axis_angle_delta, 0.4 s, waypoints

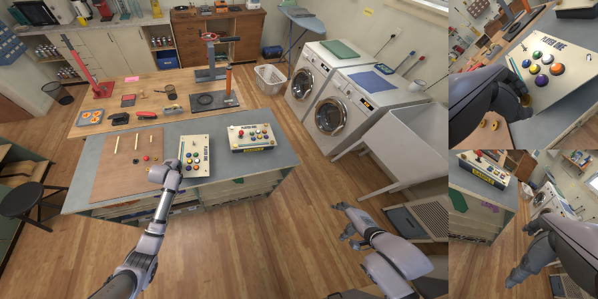R 398 -420 194, 0 0 -100, 100 0 0, 96, tips 15 -12 123, 26 105 124, 5 106 125, -16 106 122, -40 102 103. L 523 339 74, -1 -1 -100, -98 -22 1, 31, tips 15 -23 124, 23 -70 125, 5 -70 125, -11 -40 66, -27 -37 60. Base. Head 11 57. Camera 228 14 855, 53 11 -84, 20 -98 0

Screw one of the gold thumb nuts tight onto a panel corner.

right position: -0.1 0.0 0.0; rotation: 0.99 -0.12 -0.06 0.1
left position: 0.1 -0.1 0.1; rotation: 0.01 0.00 1.00 50.4; gripper: 3.1; thumb: 0.0 0.0 0.0; index: 0.0 0.0 0.0; middle: 0.0 0.0 0.0; ring: 0.0 0.0 0.0; little: 0.0 0.0 0.0
base: 0.0 0.0 0.0
head: -0.1 0.0
